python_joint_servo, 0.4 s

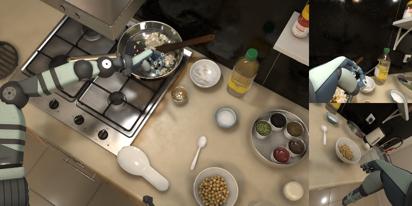R joints 133 -5 57 82 57 -11 -2, 561 34 129, 0 0 -100, 100 0 0, 81, tips 13 -10 103, 18 89 104, 3 90 105, -11 90 102. L joints 157 75 23 83 17 -1 -13, 614 525 217, 74 -48 -48, -61 -77 -18, 0, tips 15 -32 90, 16 -45 92, 5 -38 53, -9 -36 47. Torso joints 691. Camera 464 -82 1388, 7 38 -92, 98 -22 -2
right.servo_j([2.329, -0.083, 0.987, 1.428, 0.995, -0.190, -0.037])
right.gripper.move(0.081)
right.move_thumb(0.013, -0.010, 0.103)
right.move_index(0.018, 0.089, 0.104)
right.move_middle(0.003, 0.090, 0.105)
right.move_ring(-0.011, 0.090, 0.102)
left.servo_j([2.734, 1.316, 0.393, 1.443, 0.288, -0.010, -0.224])
left.gripper.move(0.000)
left.move_thumb(0.015, -0.032, 0.090)
left.move_index(0.016, -0.045, 0.092)
left.move_middle(0.005, -0.038, 0.053)
left.move_ring(-0.009, -0.036, 0.047)
torso.move(0.691)

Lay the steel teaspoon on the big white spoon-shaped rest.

left.servo_j([2.683, 1.269, 0.663, 1.668, 0.768, 0.163, -0.229])
left.move_thumb(0.016, -0.036, 0.087)
left.move_index(0.017, -0.041, 0.090)
left.move_middle(0.005, -0.037, 0.055)
left.move_ring(-0.009, -0.035, 0.049)
